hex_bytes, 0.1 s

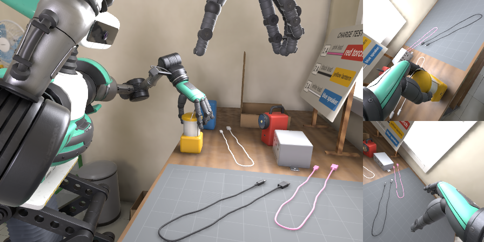R 85 1 365, 1 100 2, 99 -1 11, 96, tips 15 -12 123, 21 106 124, 4 106 125, -13 107 122, -28 104 102. L 31 247 797, -1 100 -1, -79 0 62, 58, tips 16 -14 124, 21 -92 128, 3 -81 125, -12 -85 122, -28 -103 103. Base. Camera 351, 0 29 96, 100 1 0

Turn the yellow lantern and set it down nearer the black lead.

8008008008008008000008008008008008008008008008008008008008008008007F97F87CF8008008008E1800800800800800800800800800800800800800800800800800800
